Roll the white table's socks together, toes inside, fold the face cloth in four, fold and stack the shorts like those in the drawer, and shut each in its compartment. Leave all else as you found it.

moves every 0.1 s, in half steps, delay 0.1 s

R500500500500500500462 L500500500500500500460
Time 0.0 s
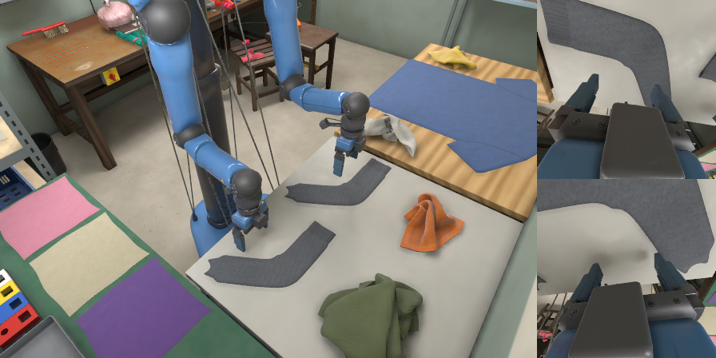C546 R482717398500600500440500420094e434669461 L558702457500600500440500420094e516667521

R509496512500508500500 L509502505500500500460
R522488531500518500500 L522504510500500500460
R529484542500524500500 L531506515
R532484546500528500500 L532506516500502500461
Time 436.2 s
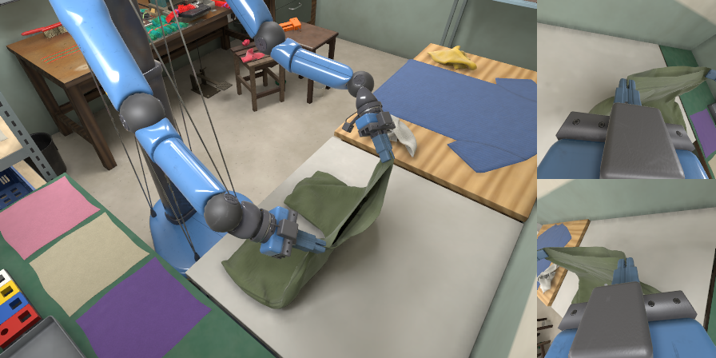C546 R526664355586551498480529406003e424617415 L577665422526550418415471455003e497620515

hold
hold
hold
L500496503
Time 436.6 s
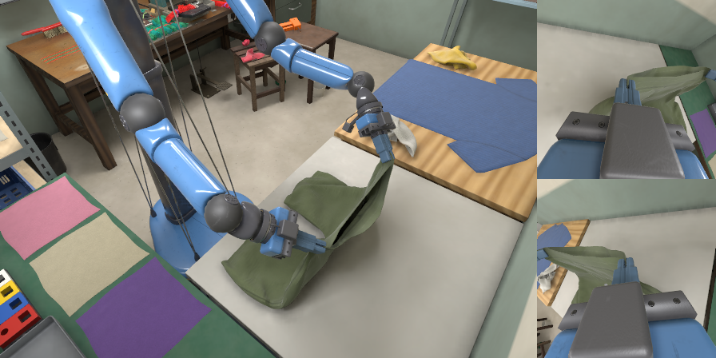C546 R526665354586551498480529406003e424618415 L577665422526551418415471455003e497620515

hold
hold
hold
hold
hold
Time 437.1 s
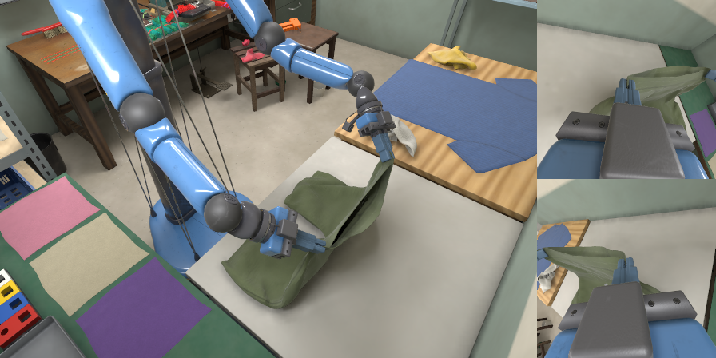C546 R526664354586551498480529406003e424618415 L577664422526550418415471455003e497620515

hold
R496498501 L497498502
R494498502 L495498504 B502500500
R494500505 L494500505 B503500500
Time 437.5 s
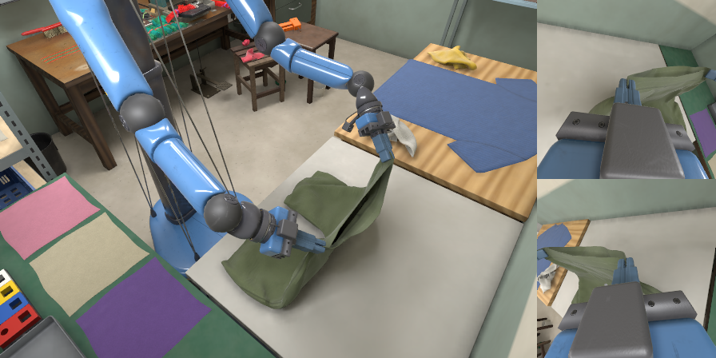C546 R525664355586551498480529406003e424618415 L577664423526551418415471455003e497620516

R494500505 L495500506 B505500500
R492500506 L493500508 B506500500
R488500507 L492500509 B507500500
R486500508 L489500508 B507500500
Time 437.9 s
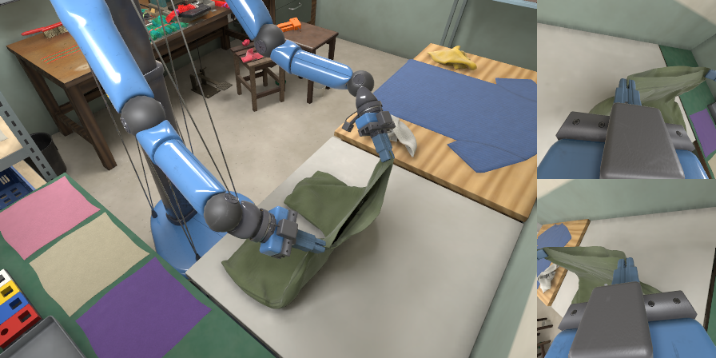C546 R526665355586551498480529406003e424620416 L577664423526551418415471455003e497622516

R486498511 L486498511 B508500500
R484498512 L484498512 B510500500
R481498511 L482500513 B511500500
R481500511 L483500515 B511500500
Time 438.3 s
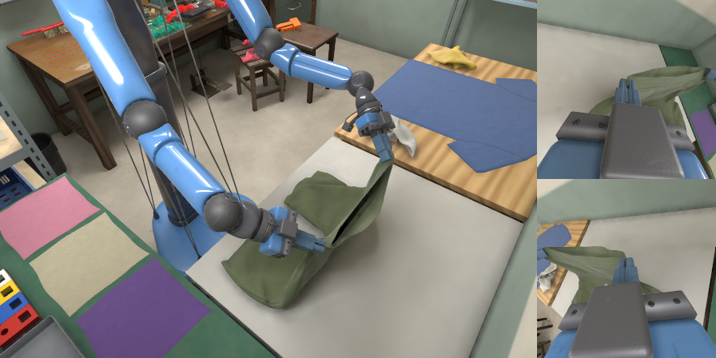C546 R525664355586551498480529406003e424623417 L577664422526551418415471455003e496625516

R482500513 L483500515 B512500500
R479500515 L481498514 B513500500
R477500517 L477500517 B514500500
R477498517 L476498518 B514500501
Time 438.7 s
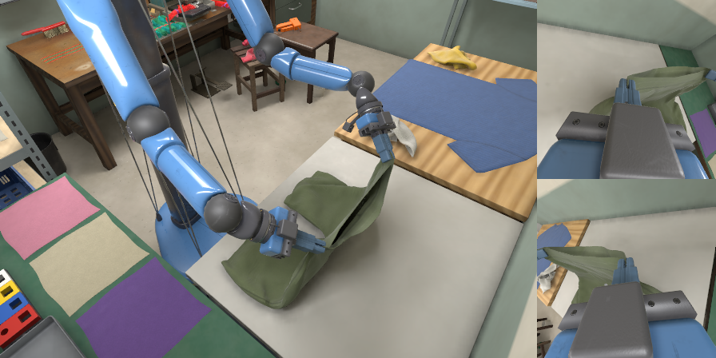C546 R526665354586551498480529406003e424627417 L577664422526551418415471455003e496629516

R476498518 L477498519 B515500501
R476498518 L477500519 B515500500
R476500518 L476500518 B516500500
R474500519 L476500518 B516500500
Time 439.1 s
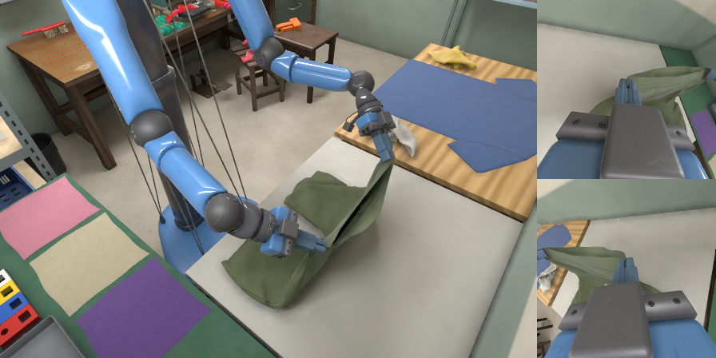C546 R526664355586551498480529406003e425631418 L577665423526551418415471455003e496632516

R473500517 L474500519 B517500500
R473500517 L474498519 B517500500
R473500520 L474498519 B517500500
R474498519 L475500521 B516500500
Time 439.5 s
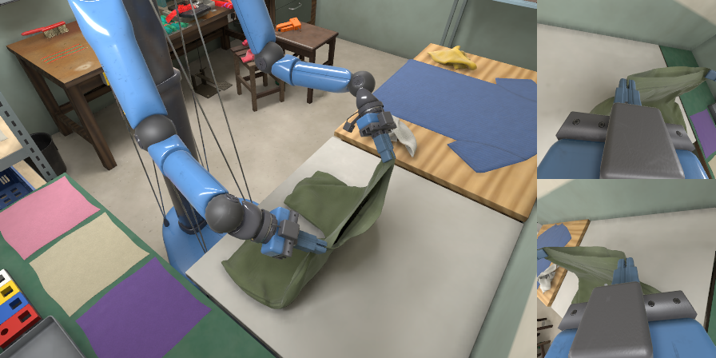C546 R526665354586551498480529406003e427634419 L578664422526551418416471455003e496636516

R474498519 L474500522 B516500500
R473498520 L473498520 B516500500
R474498519 L474498519 B516500500
R475500516 L476498518 B516500500
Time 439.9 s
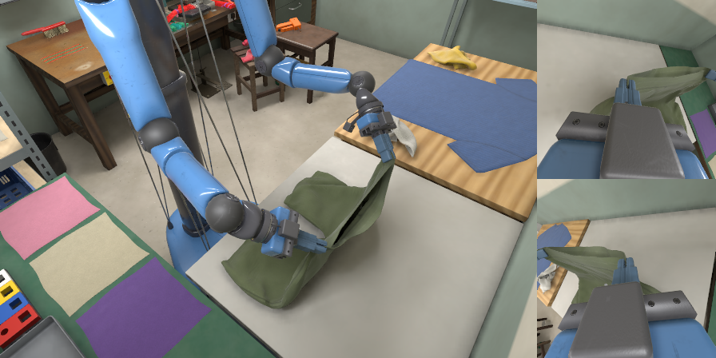C546 R526664354586551498480529406003e428637420 L578664422526551418415471455003e496638515

R475500516 L476500518 B516500501
R477498517 L477500517 B515500500
R477500517 L479498518 B514500500
R477498517 L479498518 B513500500
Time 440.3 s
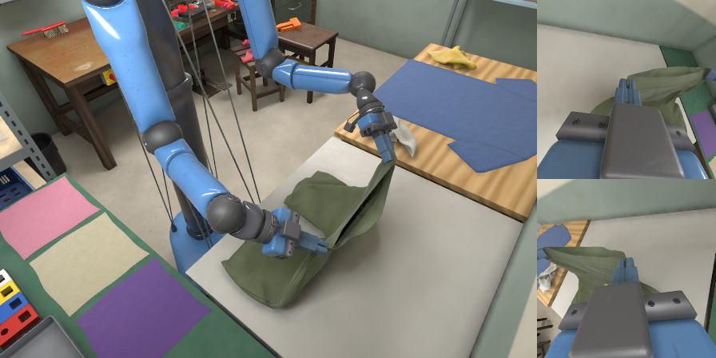C546 R527664354586551498480529406003e430639420 L578665422526551418416471455003e496640515

R479498515 L479498515 B513500500
R479500515 L479500515 B512500500
R482500513 L482500513 B512500500
R484498512 L485500513 B511500500
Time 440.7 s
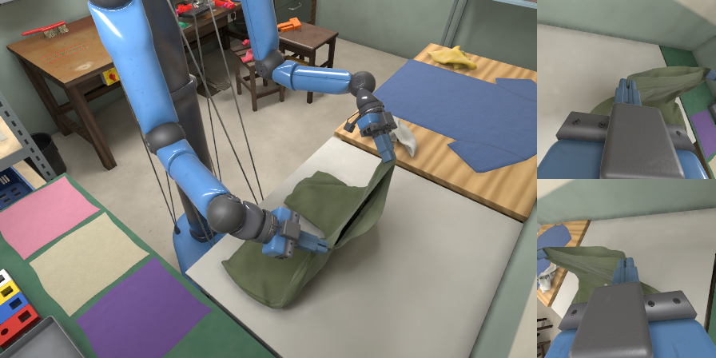C546 R527665354586551498481529406003e431640421 L578665422526551418416471455003e496641515

R483498510 L487498512 B510500500
R484500509 L486498511 B508500501
R487498509 L487498509 B507500500
R489498508 L490498510 B507500500
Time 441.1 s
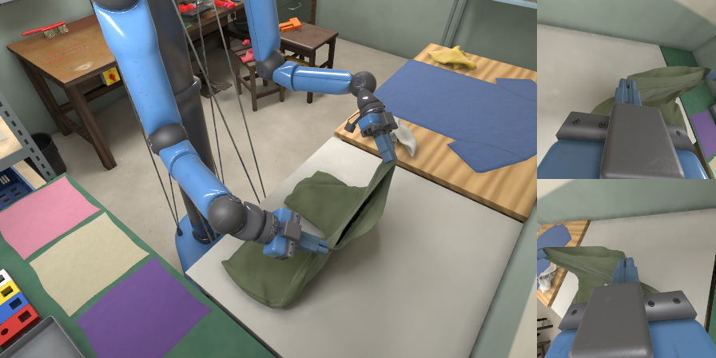C546 R527665354586551498481529406003e432641421 L578665422526551418416471455003e496642514

R490498507 L492498509 B506500500
R494500505 L494500505 B504500500
R495500504 L495500504 B503500500
R495498504
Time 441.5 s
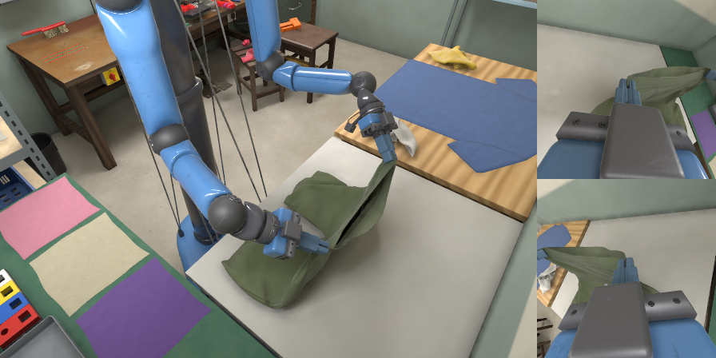C546 R527665354586551498481529406003e433641421 L579665422526551418416471455003e497642514

hold
hold
hold
hold
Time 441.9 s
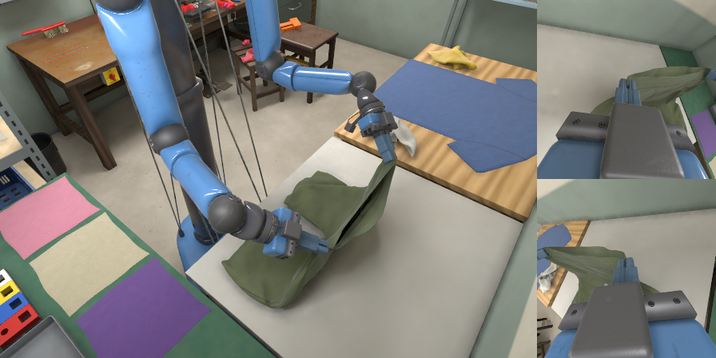C546 R527664354586551498481529406003e433641422 L578665422526551418416471455003e497642514

hold
hold
hold
hold
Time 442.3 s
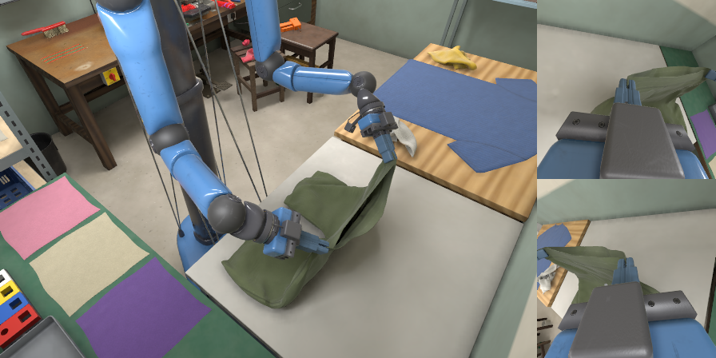C546 R527664354586551498481529406003e433641422 L579665422526551418416471455003e497642514

hold
Re500510500 Le500510500
R500498500e502516499 L500498500e502516499
Re502520499 Le502520499
R500496500e500520497 Le502520499
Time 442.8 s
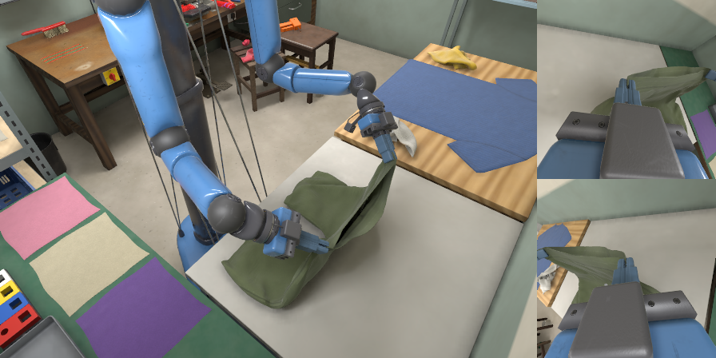C546 R527664354586551498481529406003e433643421 L578664422526551418416471455003e497644514

Re500524497 Le503524498
Re502526496 Le503526498
Re504530495 Le505530496
Re505532494 Le506532495
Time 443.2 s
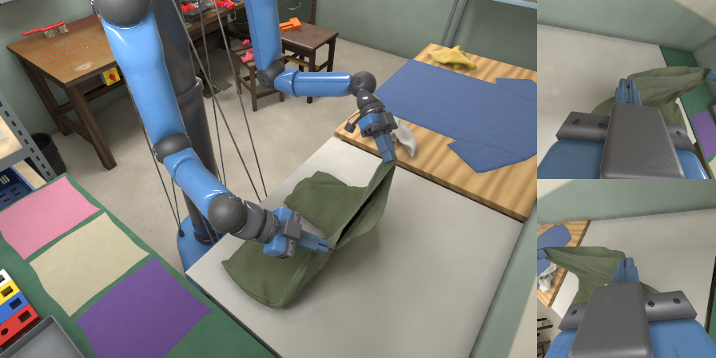C546 R527664354586551498481529406003e434650421 L578664422526551418416471455003e498651513

Re504534492 Le506536495
Re506536491 Le508538494
Re507538490 Le510538493
Re507538490 Le510538493
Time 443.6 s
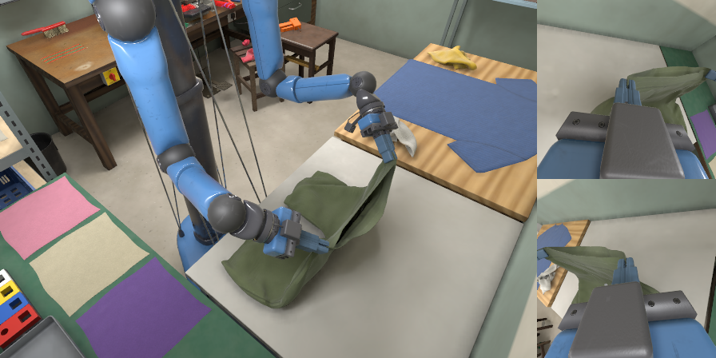C546 R527664354586551498481529406003e434656419 L578665422526551418416471455003e499657513

Re506538488 L500496500e511538492
Re508538487 Le513538491
Re509538486 Le513538491
Re509536486 Le516538491
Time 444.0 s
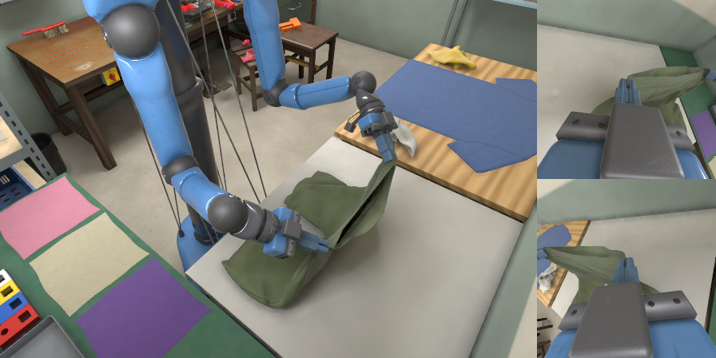C546 R527664354586551498481529406003e436665417 L578664422526551418416471455003e501665511

Re509536486 Le516536491
Re511534485 Le516536491
Re510534483 Le517536490
Re511534482 Le519536489
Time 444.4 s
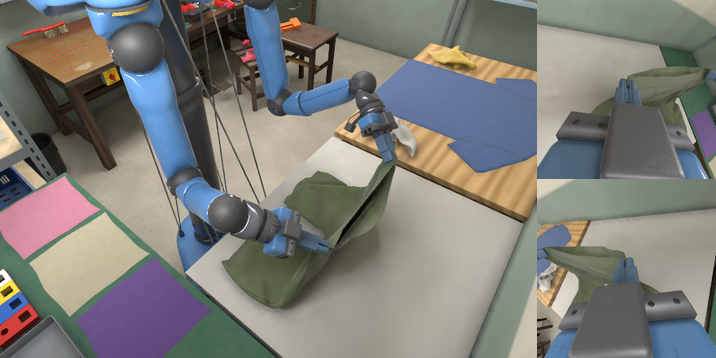C546 R527664354586551498481529406003e438673414 L578664422526551418416471455003e505673509

Re511534482 Le519536489
Re513534481 Le521534487
Re513534481 L500500503e521534487
Re513532478 Le522534486
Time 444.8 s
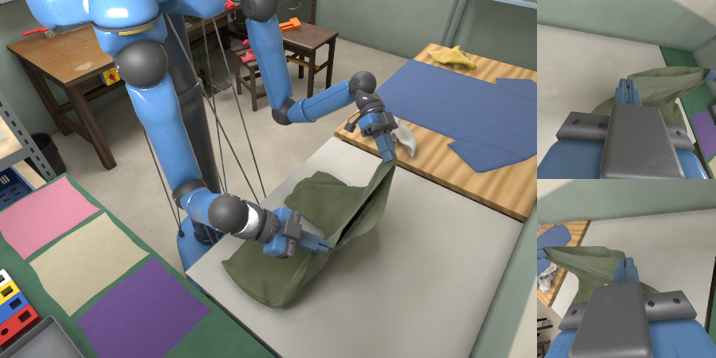C546 R527664354586551498481529406003e441680410 L578664422526551418416471455003e509681506

Re513532478 L500500500e522532486
Re511526482 Le521526487
R500500500e508518487 Le516518491
Re507514490 Le512514493
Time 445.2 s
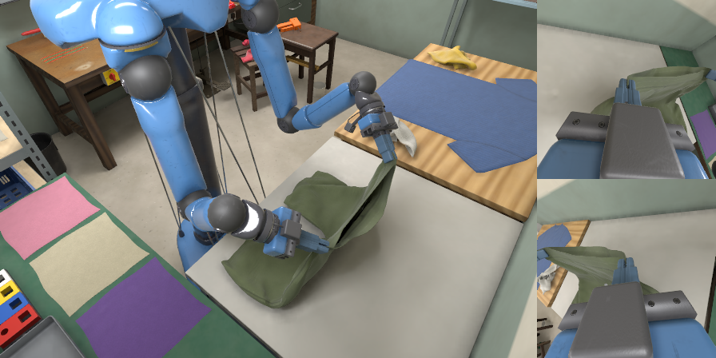C546 R527664354586551498481529406003e444687405 L579664422526551418416471455003e514688503

R498500501e506512491 Le508512494
Re504510492
hold
hold
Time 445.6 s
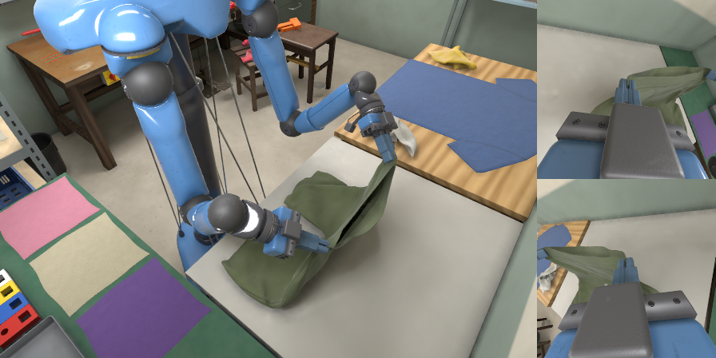C546 R527664354586551498481529406003e445690403 L578664422526551418416471455003e516691501

hold
hold
hold
R515520487501500502500 L516520488501500502500
R531540475504500505500 L532540476504500505500
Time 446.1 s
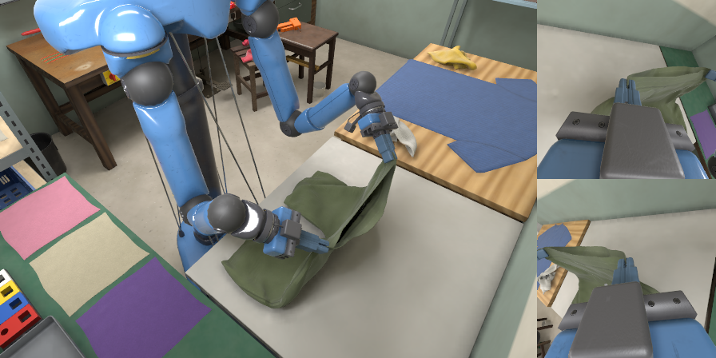C546 R528665354586551498481529406003e445690403 L579665422526551418416471455003e516691501

R538548470505500506500 L539546472505500506500
R538548470504502505500 L539546472505500506500
R536544471504502505500 L537546473504500505500
R533544474504502505500 L535544477504498505500
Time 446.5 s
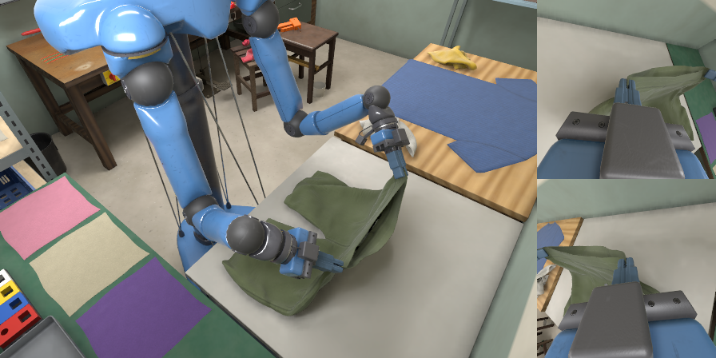C546 R536675347584555500479531407003e448689401 L587675415523555419417468455003e519690499

R531544472504502505500 L537544476504498505500
R533544471505502506500 L535544474505500504500
R534546472505500506500 L535546474506500505500
R533546474505500506500 L534546475506498508500
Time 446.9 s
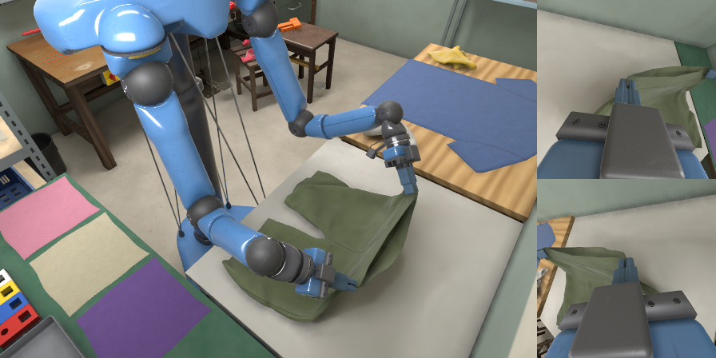C546 R544685341581558502478534409003e452686398 L595685409521558421418467454003e523687496

R533546474505502506500 L532546476505498506500
R531546475505502506500 L533546478505500506500
R531544475506500508500 L533546478506500508500
R531546475506500508500 L532544476505498506500
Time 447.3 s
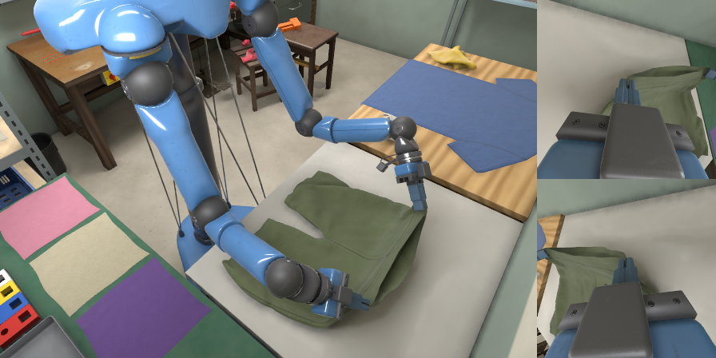C546 R552696335578562504476536410003e457683394 L603696403517562424420464453003e529684492

R531546475504502509500 L534546475505498506500
R531546475503502508500 L532546476506498505500
R529542479504500505500 L527540480506498505500
R523540481504500505500 L524538482505500506500
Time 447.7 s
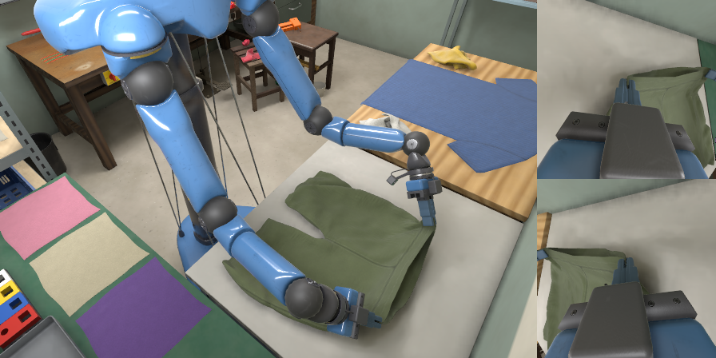C546 R559707330575566506474538411003e463677388 L610707398514566427422462451003e536678487

R521538482504500505500 L524538485504500505500
R521536482504502505500 L525538484502498503500
R523536481504502505500 L525538484504498505500
R523536483504500505500 L521534485504500505500
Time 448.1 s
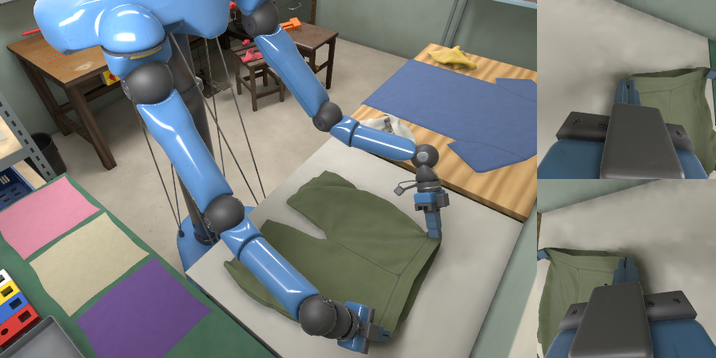C546 R564716326572569508472540413003e469669382 L616716394511569428424460449003e542671482

R513522491 L513520491
hold
hold
L500498503
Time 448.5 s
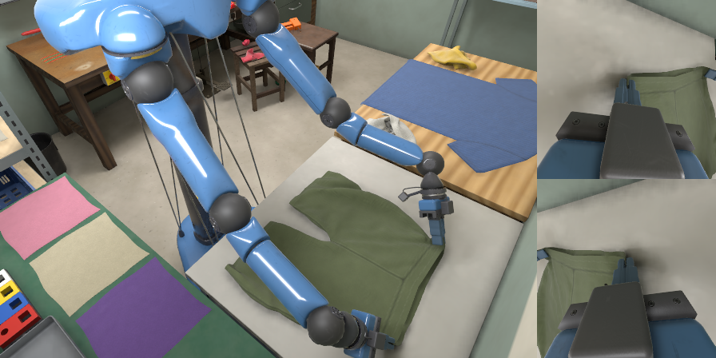C546 R567720324571570509472541413003e473662377 L618719392510570429424459449003e547664479

hold
hold
hold
hold
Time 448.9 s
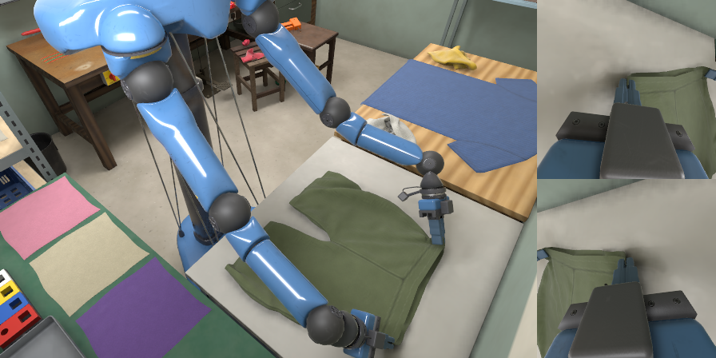C546 R567720324571570509472541413003e473662377 L618720392510570429424459449003e547664479

hold
R499498498501502502521 L501500502500498500521
R498500497 L502500503
R498502497 L502502503
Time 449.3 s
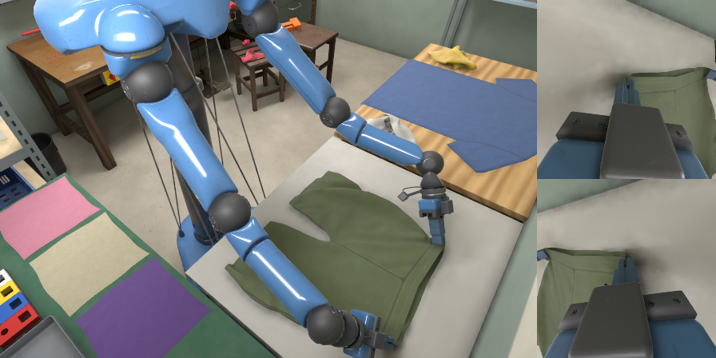C546 R567719324571570509471541414006e473662377 L618720392510570429424459449003e547664479

L502502503503500500500
R499500498 L502502503
R496500495 L504500505
R490500490 L508498511
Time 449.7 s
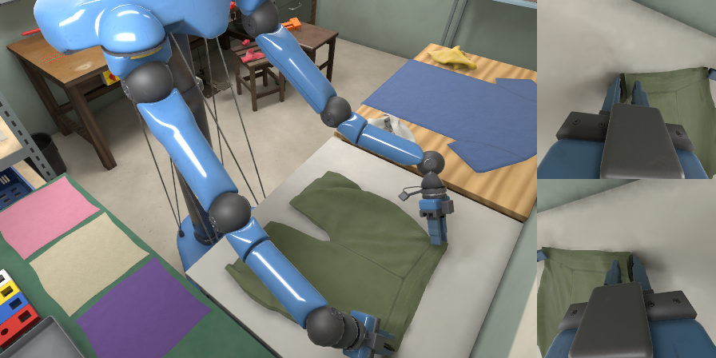C546 R566720323571570509471541414024e473662377 L619720393510571430424460448024e548664479

R487498485 L512498516
R484498482 L513498518
R483492480 L515492521
R480464480 L516464528
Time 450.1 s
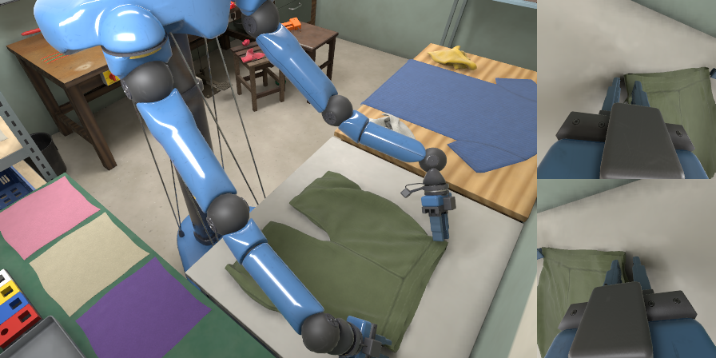C546 R563720320571570509471541414024e473660375 L622720396510571430424460448024e549663480

R477440482 L514440532
R481456491498500501500 L507456522
R493484498
L500500500
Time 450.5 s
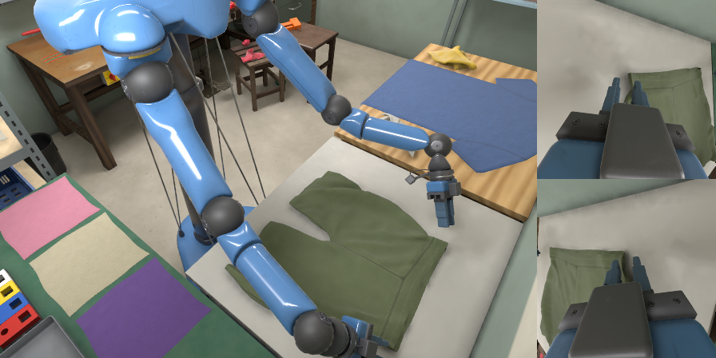C546 R559711317570571509470540413024e470662375 L624711402510571430424460448024e549666483

R502502499
hold
hold
L498496501
